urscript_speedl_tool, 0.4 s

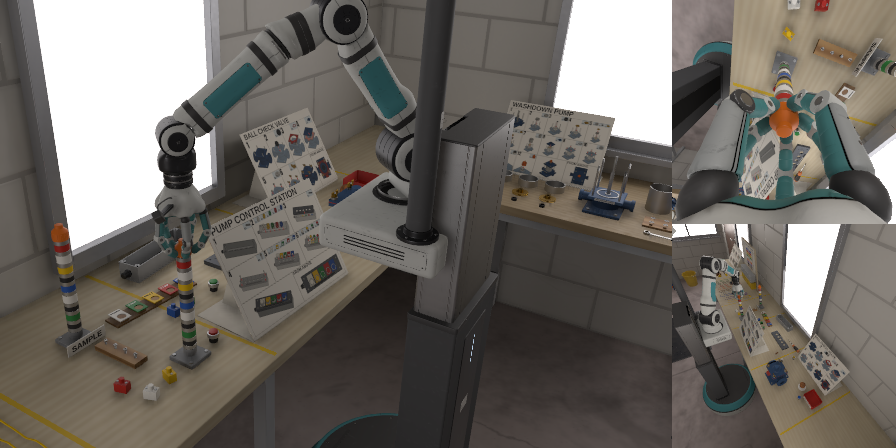R -303 673 1248, 0 100 0, -40 0 92, 27, tips 0 -22 146, 20 -9 146, 15 15 146, -10 19 146, -22 -4 145. Base. Camera 1744, 2 43 90, 100 -4 0

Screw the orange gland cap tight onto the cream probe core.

speedl(in_tool([0.001, 0.001, 0.001, 0.00, 0.01, 0.79]), a=5)
rq_move(236)
set_thumb([0.000, 0.000, 0.000])
set_index([0.006, 0.010, 0.001])
set_middle([-0.011, 0.008, -0.002])
set_ring([-0.011, -0.007, -0.001])
set_little([-0.001, -0.009, 0.001])
set_base([0.000, 0.000, 0.000])
